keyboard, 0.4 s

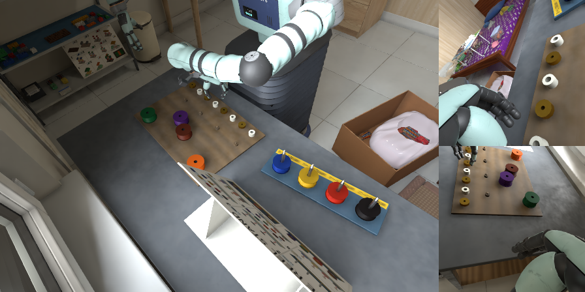R -364 599 1020, 30 89 33, 2 34 -94, 81, tips 13 -10 103, 18 89 104, 3 90 105. L -62 699 762, 1 100 0, -100 1 -1, 33, tips 13 -17 104, 20 -62 105, 5 -62 105. Base. Camera 1500, -6 80 60, 100 7 0

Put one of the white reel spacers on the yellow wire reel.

L> a4 f8 w3 q1
